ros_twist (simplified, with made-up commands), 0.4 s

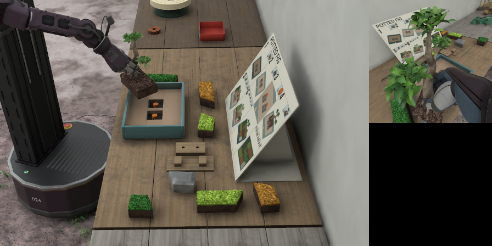R 550 -225 163, 25 70 -67, 74 -58 -33, 17, tips 12 25 104, 19 55 104, 5 54 105, -8 36 47, -18 35 43. Base. Camera 1196 -1496 957, -28 76 -59, 94 33 -2

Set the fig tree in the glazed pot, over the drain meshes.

twist: {linear: {x: 0.104, y: -0.036, z: -0.023}, angular: {x: -0.01, y: 0.00, z: -0.72}}
gripper: {position: 0.002}
thumb: {thumb_x: 0.000, thumb_y: 0.000, thumb_z: 0.000}
index: {index_x: 0.000, index_y: 0.000, index_z: 0.000}
middle: {middle_x: 0.000, middle_y: 0.000, middle_z: 0.000}
ring: {ring_x: 0.000, ring_y: 0.000, ring_z: 0.000}
little: {little_x: 0.000, little_y: 0.000, little_z: 0.000}
cmd_vel: {linear: {x: 0.000, y: 0.000}, angular: {z: 0.000}}
